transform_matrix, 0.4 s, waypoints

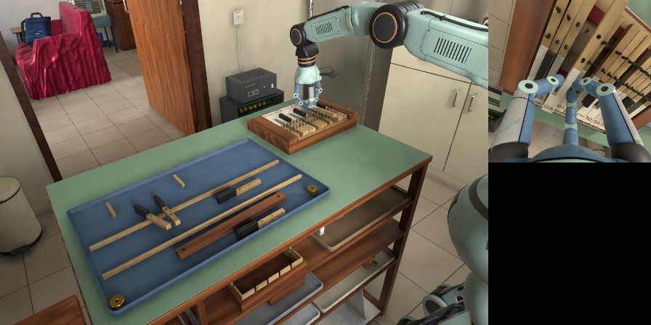R 673 -58 891, -8 -7 -99, 1 100 -7, 11, tips 0 -18 147, 7 8 144, -8 8 144. Base. Camera -158 784 1415, 70 -46 -55, -57 -82 -5
matrix: -0.997 0.006 -0.083 0.673 0.012 0.997 -0.071 -0.058 0.083 -0.072 -0.994 0.891; gripper: 0.011; thumb: 0.000 -0.018 0.147; index: 0.007 0.008 0.144; middle: -0.008 0.008 0.144
base: 0.000 0.000 0.000

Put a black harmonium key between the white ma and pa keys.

matrix: -0.995 -0.069 -0.077 0.652 -0.063 0.995 -0.077 -0.026 0.082 -0.072 -0.994 0.927; gripper: 0.031; thumb: 0.000 -0.025 0.146; index: 0.020 0.013 0.146; middle: -0.019 0.012 0.146
